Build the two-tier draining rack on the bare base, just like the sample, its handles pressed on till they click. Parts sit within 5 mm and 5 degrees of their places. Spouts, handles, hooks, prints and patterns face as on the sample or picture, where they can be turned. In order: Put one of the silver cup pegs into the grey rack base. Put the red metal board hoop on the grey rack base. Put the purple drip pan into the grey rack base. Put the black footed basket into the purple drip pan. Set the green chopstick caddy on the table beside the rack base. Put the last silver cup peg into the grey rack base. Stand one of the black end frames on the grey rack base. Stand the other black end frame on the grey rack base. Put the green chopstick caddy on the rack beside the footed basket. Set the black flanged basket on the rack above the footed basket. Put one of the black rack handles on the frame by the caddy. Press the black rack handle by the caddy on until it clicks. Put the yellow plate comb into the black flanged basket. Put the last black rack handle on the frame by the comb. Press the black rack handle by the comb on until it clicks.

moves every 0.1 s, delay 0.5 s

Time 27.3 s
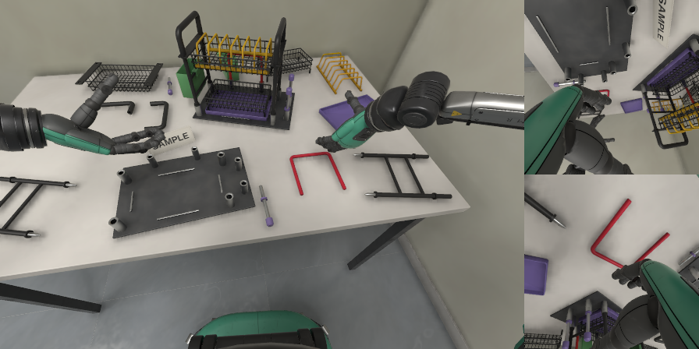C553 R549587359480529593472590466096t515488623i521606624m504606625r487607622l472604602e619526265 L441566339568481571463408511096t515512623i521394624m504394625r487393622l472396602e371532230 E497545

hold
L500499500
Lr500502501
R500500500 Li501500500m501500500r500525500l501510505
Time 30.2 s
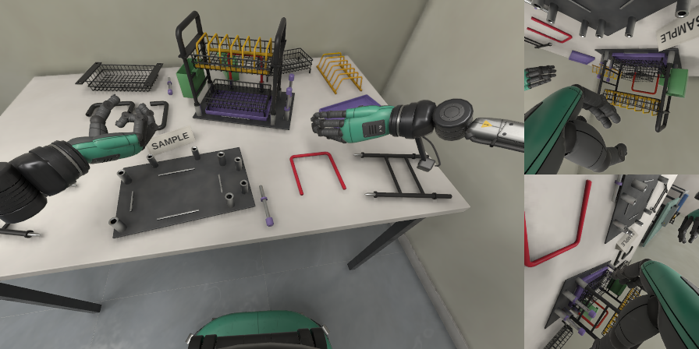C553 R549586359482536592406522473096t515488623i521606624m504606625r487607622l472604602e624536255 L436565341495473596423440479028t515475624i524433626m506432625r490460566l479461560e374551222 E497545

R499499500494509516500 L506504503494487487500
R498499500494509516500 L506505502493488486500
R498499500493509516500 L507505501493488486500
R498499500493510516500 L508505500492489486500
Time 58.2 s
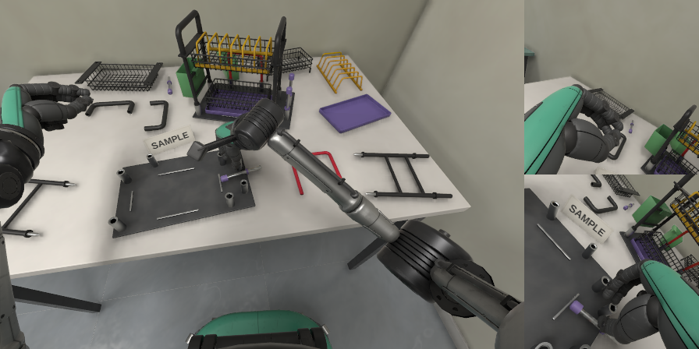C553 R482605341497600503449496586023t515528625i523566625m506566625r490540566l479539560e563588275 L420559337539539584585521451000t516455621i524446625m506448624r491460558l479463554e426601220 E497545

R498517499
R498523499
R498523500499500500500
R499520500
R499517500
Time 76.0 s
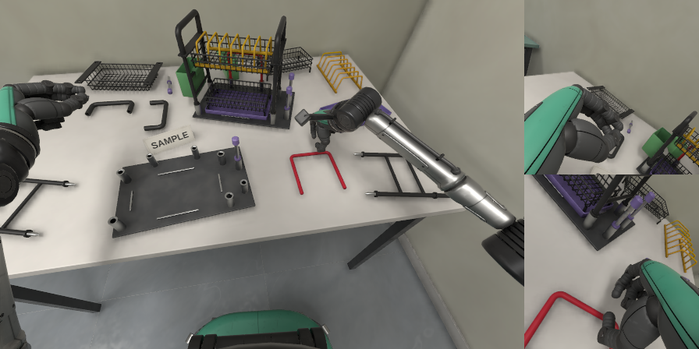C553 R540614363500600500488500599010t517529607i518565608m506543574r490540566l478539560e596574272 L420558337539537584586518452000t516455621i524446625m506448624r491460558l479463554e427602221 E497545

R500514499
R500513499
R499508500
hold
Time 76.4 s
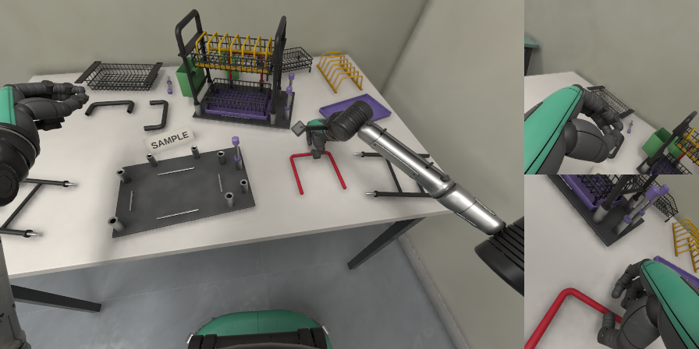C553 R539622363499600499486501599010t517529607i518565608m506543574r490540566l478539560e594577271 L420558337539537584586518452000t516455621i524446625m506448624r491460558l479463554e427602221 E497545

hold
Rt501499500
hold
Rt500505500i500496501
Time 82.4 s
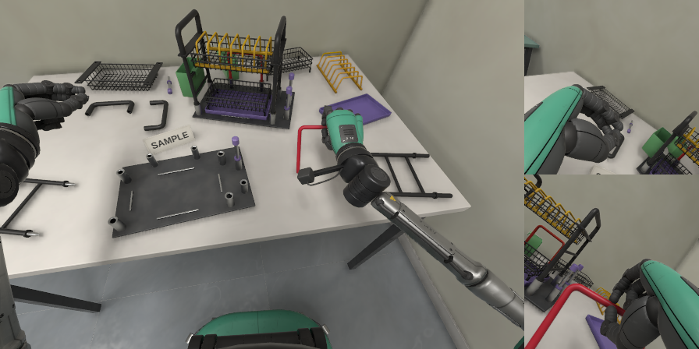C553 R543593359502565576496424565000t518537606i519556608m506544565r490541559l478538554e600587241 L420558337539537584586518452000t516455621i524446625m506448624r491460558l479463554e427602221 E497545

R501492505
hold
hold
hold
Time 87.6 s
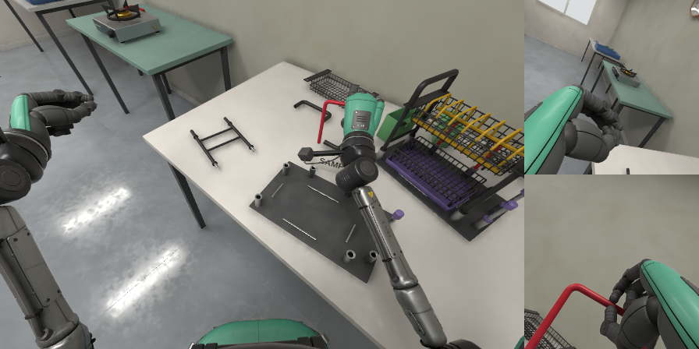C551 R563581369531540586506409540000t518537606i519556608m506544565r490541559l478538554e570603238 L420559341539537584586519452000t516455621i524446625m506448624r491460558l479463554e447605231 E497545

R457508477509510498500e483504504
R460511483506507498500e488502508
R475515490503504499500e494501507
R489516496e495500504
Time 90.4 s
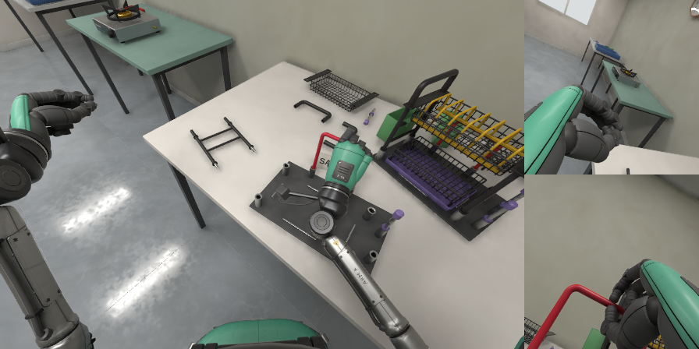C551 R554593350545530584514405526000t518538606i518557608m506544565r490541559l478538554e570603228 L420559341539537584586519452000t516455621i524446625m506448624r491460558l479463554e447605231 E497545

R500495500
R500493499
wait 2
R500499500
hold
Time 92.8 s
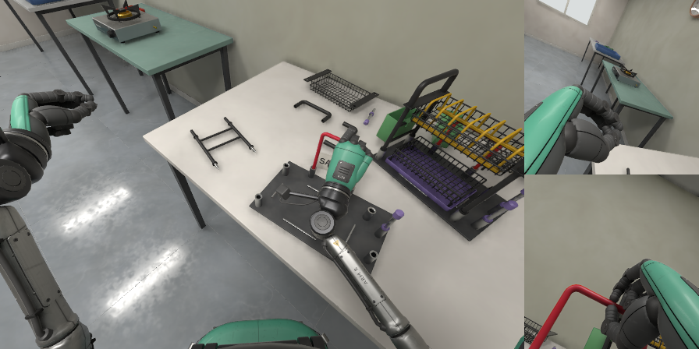C551 R554593350544530584516405526000t518538606i518557608m506544565r490541559l478538554e571603228 L420559341539537584586519452000t516455621i524446625m506448624r491460558l479463554e447605231 E497545

R500501500
R500502500500499500500
R500504500
R500506500
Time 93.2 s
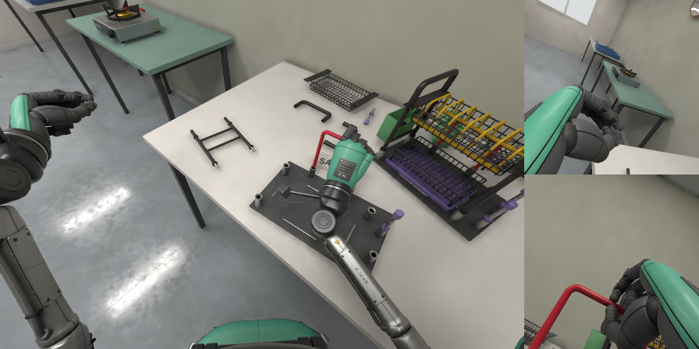C551 R554591350544530585516405526000t518538606i518557608m506544565r490541559l478538554e570603227 L420559341539537584586519452000t516455621i524446625m506448624r491460558l479463554e447605231 E497545

R500505500
hold
hold
hold
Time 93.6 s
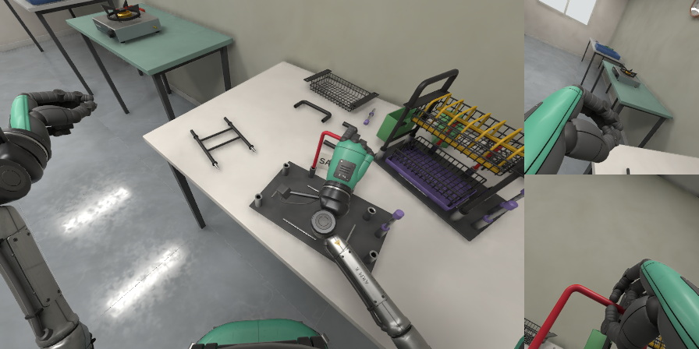C551 R554592350543530585516405526000t518538606i518557608m506544565r490541559l478538554e571603227 L420559341539537584586519452000t516455621i524446625m506448624r491460558l479463554e447605231 E497545

R500505500
R500511500500501501500
R500515500
R499515500
R500515500
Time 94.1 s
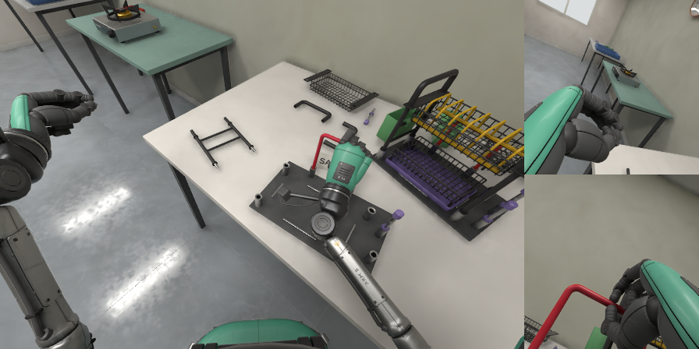C551 R554594350543530585516405526000t518538606i518557608m506544565r490541559l478538554e571603227 L420559341539537584586519452000t516455621i524446625m506448624r491460558l479463554e447605231 E497545

R500513500
R500508500499500500500
hold
hold
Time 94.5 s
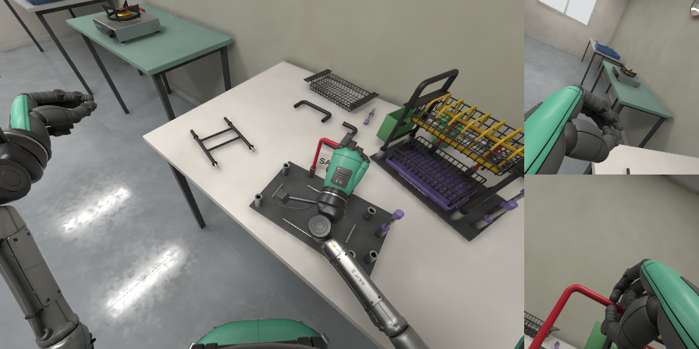C551 R554598350544531585517405526000t518538606i518557608m506544565r490541559l478538554e571603228 L420559341539537584586519452000t516455621i524446625m506448624r491460558l479463554e447605231 E497545

hold
hold
Rt501504498i501496498
Rt500499500i500499500
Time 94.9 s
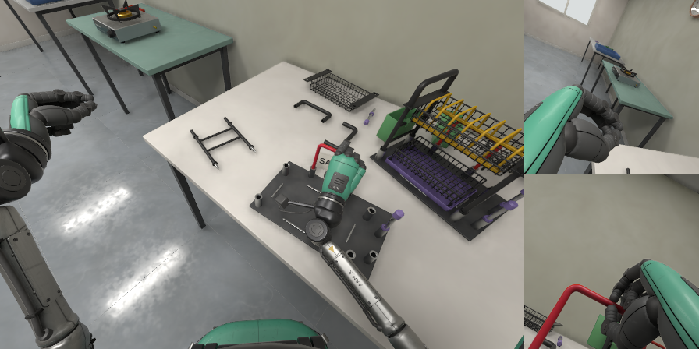C551 R554603350544531584517405526000t518538606i518557608m506544565r490541559l478538554e571603229 L420559341539537584586519452000t516455621i524446625m506448624r491460558l479463554e447605231 E497545

Ri500501500
Rt500498500i500502500
Rt500497500i500502499
Rt500497500i500502499
Rt500493501i499507500m500500503r500500502l500500502
Ri499507500m500500506r500500504
Ri499504500m500500506l501500502
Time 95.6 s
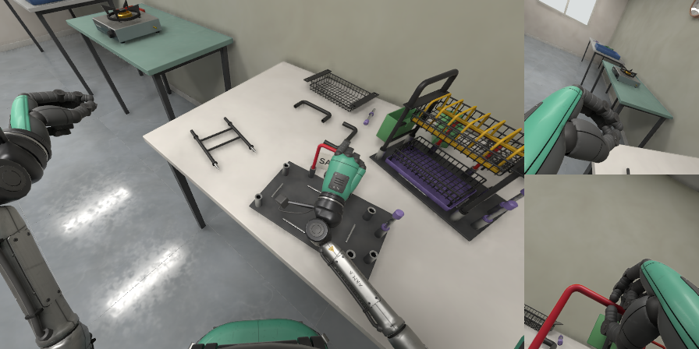C551 R554603350544531584517405527000t518537606i518558609m506544565r490541559l478538554e571603228 L420559341539537584586519452000t516455621i524446625m506448624r491460558l479463554e447605231 E497545

Rt500498500m500500505r500500504l501500502
Rm500500503r500500502
Rm500500502r500500502
Rm500500502r500500502l500500501
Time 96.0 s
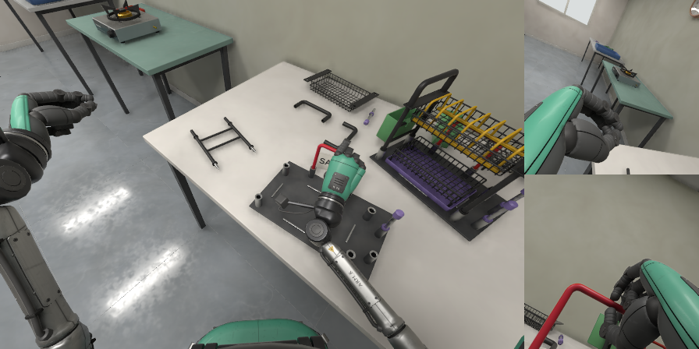C551 R554603350544531584517405527006t518532606i518563608m506543567r490541560l478538555e571603228 L420559341539537584586519452000t516455621i524446625m506448624r491460558l479463554e447605231 E497545

hold
Rl500501501
Rl500501501
hold
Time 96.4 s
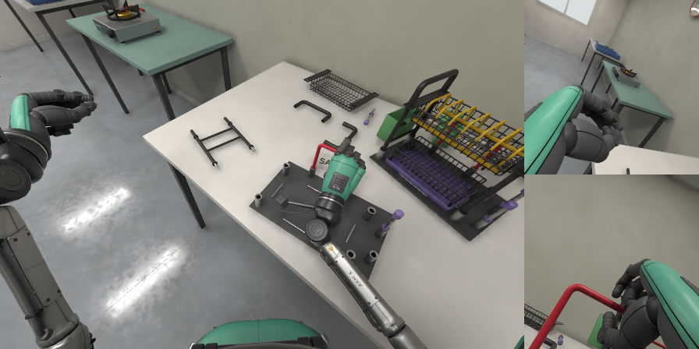C551 R554603350544531584517405527010t518529606i517566608m506543573r490541564l479538557e571603228 L420559341539537584586519452000t516455621i524446625m506448624r491460558l479463554e447605231 E497545

R499499498
R497499494
R493498489
R489497485
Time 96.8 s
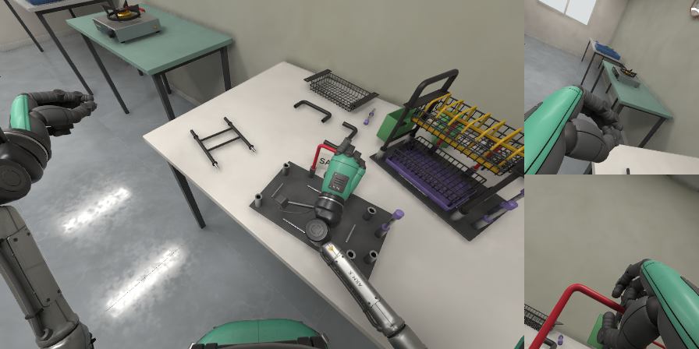C551 R554603350544531584517405527011t518529606i517566608m506543574r490540566l479538559e571603228 L420559341539537584586519452000t516455621i524446625m506448624r491460558l479463554e447605231 E497545

R488496483
R490496485
R494497490
R497499496
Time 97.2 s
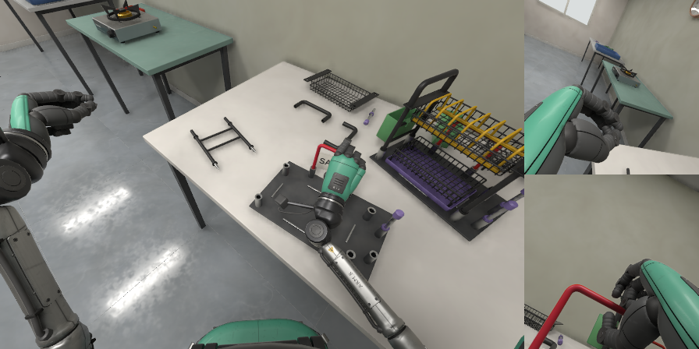C551 R554603349544531584517405527011t518529606i517566608m506543574r490540566l479539559e571603228 L420559341539537584586519452000t516455621i524446625m506448624r491460558l479463554e447605231 E497545

hold
hold
hold
Ri500500501
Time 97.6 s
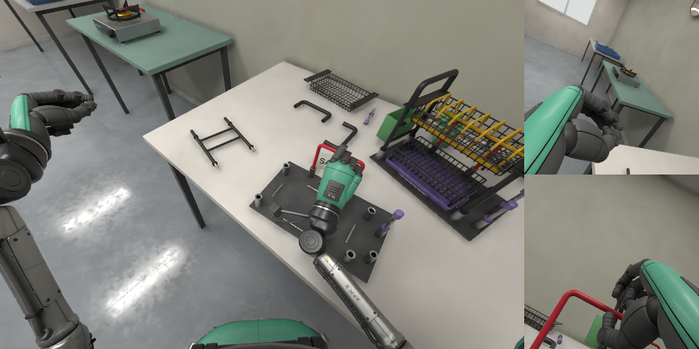C551 R549601343544531584517405527011t518529606i517566608m506543574r490540566l479539559e570603223 L420559341539537584586519452000t516455621i524446625m506448624r491460558l479463554e447605231 E497545

Rt500495507i499506509m499501508
Rt500482516i499519516m498507527
Rt500469517i504533515m498533545
Rt500467509i504532506m499554540
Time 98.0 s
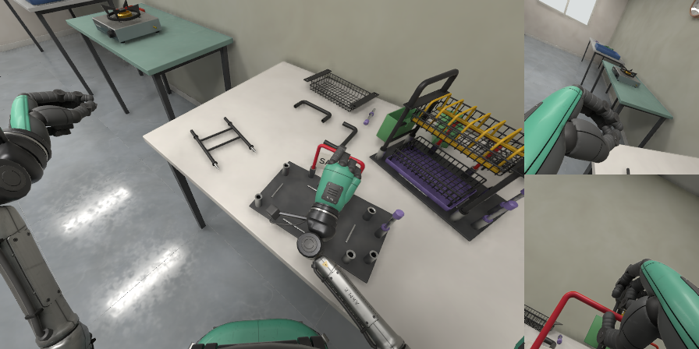C551 R549601342544531584517405527011t518529606i517566608m506543574r490540566l479539559e570603223 L420559341539537584586519452000t516455621i524446625m506448624r491460558l479463554e447605231 E497545

Rt499477502i505516501m501549523
Rt498489499i504507499m503534505
Rt498495499m502515500
hold
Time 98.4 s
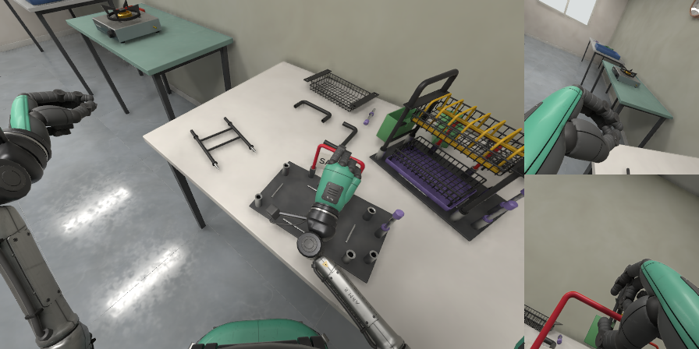C551 R549601342544531584517405527041t518512622i517586624m504551603r490540566l479539559e570603223 L420559341539537584586519452000t516455621i524446625m506448624r491460558l479463554e447605231 E497545

E495499
Rm500501500 E474497
E441493
E408489
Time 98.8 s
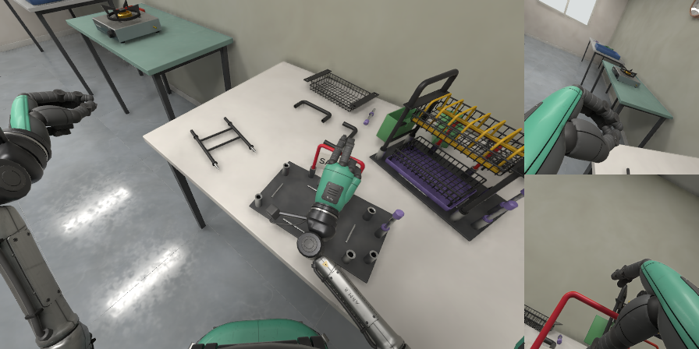C551 R549601342544531584517405527096t516489623i523604625m506604625r490540566l479539559e570603223 L420559341539537584586519452000t516455621i524446625m506448624r491460558l479463554e447605231 E497545

E386486
E384485
E403488
E437492
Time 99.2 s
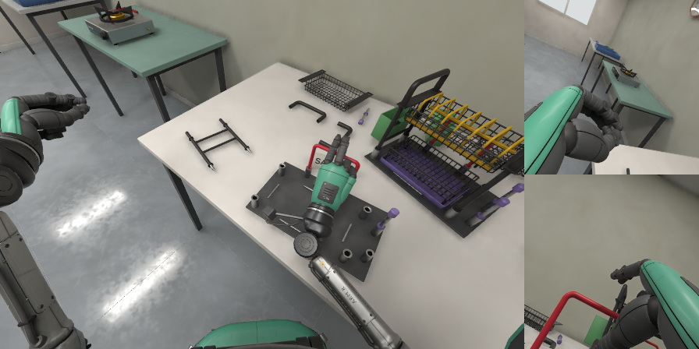C551 R544601344540531586515405527096t516487623i523604625m506606625r490540566l479539559e570603226 L415559338535537586588519456000t516455621i524446625m506448624r491460558l479463554e447605228 E494544

hold
hold
hold
hold
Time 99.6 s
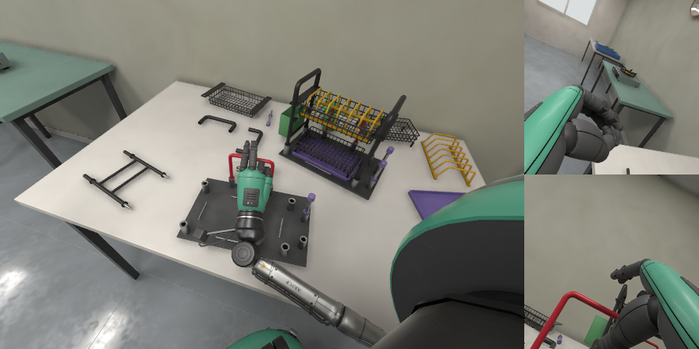C547 R491603351500531595502405531096t516487623i523604625m506606625r490540566l479539559e565604255 L377561291496537593598519497000t516455621i524446625m506448624r491460558l479463554e452606205 E469541

hold
hold
R509496499499502503500t499503501i501497501m500497500
R520492499499503506500t499508501i501492500m500491500
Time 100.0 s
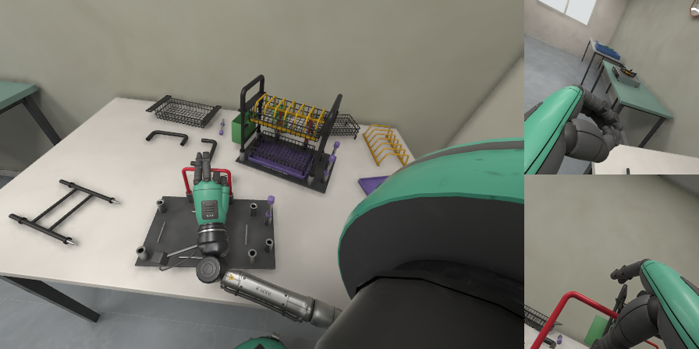C545 R472603348485531594497405531096t516487623i523604625m506606625r490540566l479539559e560605265 L369561270481537591597519513000t516455621i524446625m506448624r491460558l479463554e457607198 E460540

R535486499498505510500t500511501i500489500m500488500
R545482500496506513500t500511500i500490499m500488500
R553480500495507515500t500512500i500490500m500488500e527490479
R555480500495508515500t500513500i500487500m500488500
R557483501495509516500t500514500i500487500m500488500
R557487503494509516500t500512500i500488500m500488500
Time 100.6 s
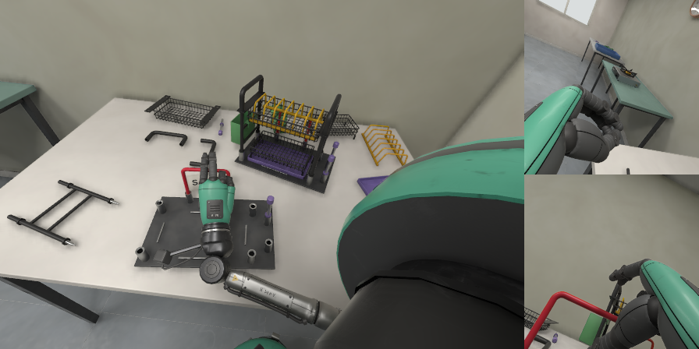C545 R477601348485531594503405532091t515493624i524598626m506600625r490540566l479539559e562604264 L369562270481537591597518513000t516455621i524446625m506448624r491460558l479463554e457607198 E460540

R558491505493510515500t500511500i500488500m500488500
R558494506493511515500t500510500i500488500m500488500
R557501508493512515500t500509500i500495500m500489500
R556509511492512515500t500509500i500495500m500495500
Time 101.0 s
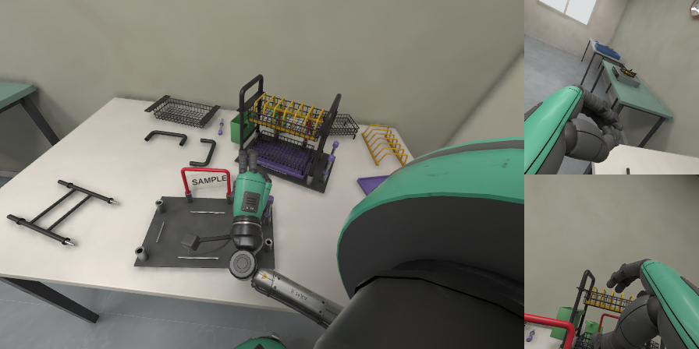C545 R501593348488535593529412537057t515510624i524581625m506583625r490540566l479539559e576599254 L369561270481537591597519513000t516455621i524446625m506448624r491460558l479463554e457607198 E460540

R555515513491512514500t500503500i500497500m500496500
R554517513491513514500t500503500
R555516511491514513500t500502499m500497499e500494487
R556514508491514512500t501509498i499495499m500495498r500500498l500500499e506492492
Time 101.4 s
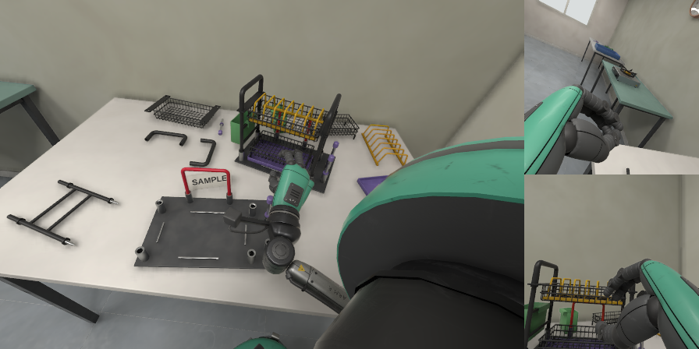C545 R525591349493542591552424539030t515523624i524568625m506568625r490540566l479539559e584592246 L369561270481537591597519513000t516455621i524446625m506448624r491460558l479463554e457607198 E460540

R557512506491514512500t500501500i500499500m500499500r499500500l500500501e513488497
R558512504491515512500t500505499i500497499m500498499r500500499l500500499e511490497
R557510502491516511500t499497501i501502500m500503501r500500501l500500501e504494495
R556508499491516511500e502496494
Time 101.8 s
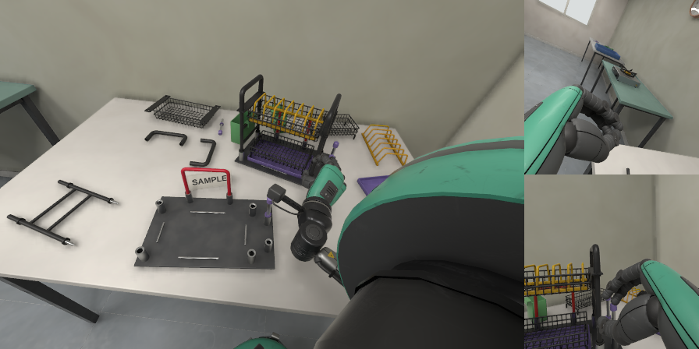C545 R547597354499551586572441536022t515528624i524565625m506564625r490540566l479539559e585589239 L369561270481537591597519513000t516455621i524446625m506448624r491460558l479463554e457607198 E460540

R552505494492516511500e507492496
R549502489492516511500e510489498
R547500487492516510500e506492497
R545499486492516510500e499498496
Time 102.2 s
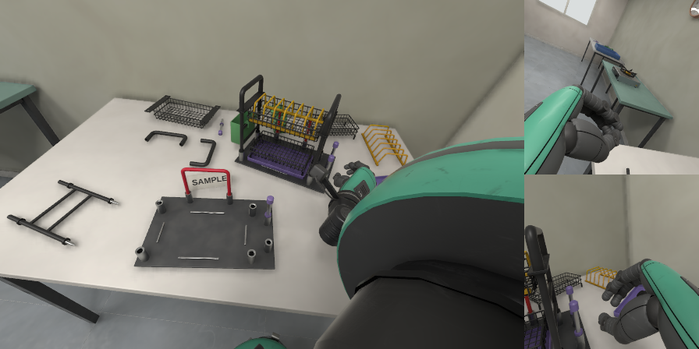C545 R571602354506561579587458526014t515532623i524562625m506562624r490540565l478539559e589584237 L369561270481537591597519513000t516455621i524446625m506448624r491460558l479463554e457607198 E460540

R542499484492516510500e495502497
R537498482493517509500e496503500
R531497480493517509500e496505502
R526497478493517509500e496506503
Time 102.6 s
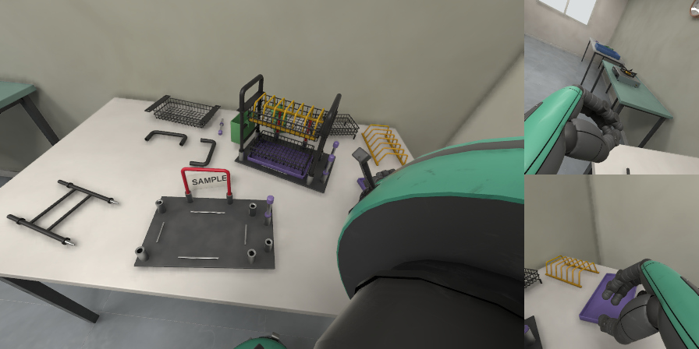C545 R591603350512570570596474509019t515530624i524564625m506564625r490540566l478539560e592580235 L369561270481537591597519513000t516455621i524446625m506448624r491460558l479463554e457607198 E460540

R523497477493517509500e496507504
R521497477494517509500e496507505
R520498479494517509500e497507509
R519500482494517509500e499508513
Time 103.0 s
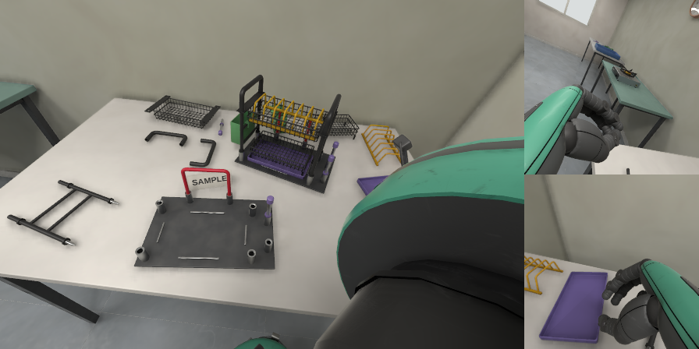C545 R607603342517578560599488489019t515530624i524564625m506564625r490540566l478539560e590582234 L369561270481537591597519513000t516455621i524446625m506448624r491460558l479463554e457607198 E460540

R518501487495517509500e500508518
R516502491495517509500e501508521
R512502494496514508500e502506520
R509503497497511506500e502504517
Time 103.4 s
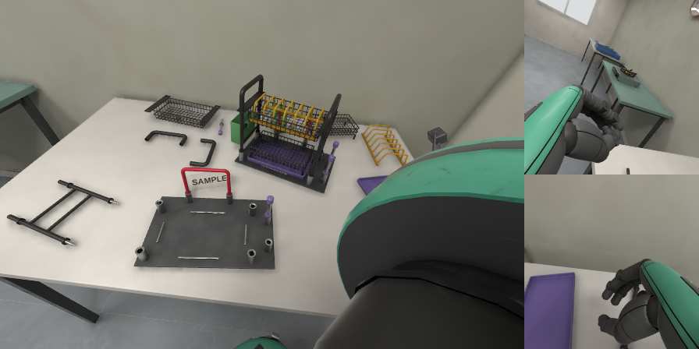C545 R615602332518585549594499466019t515530624i524564625m506564625r490540566l478539560e589584236 L369561270481537591597519513000t516455621i524446625m506448624r491460558l479463554e457607198 E460540

R508503498498509505500e518486507
R507504499497510505500e541457502
R509507499495513507500e548445506
R510509502495516509500e538452516
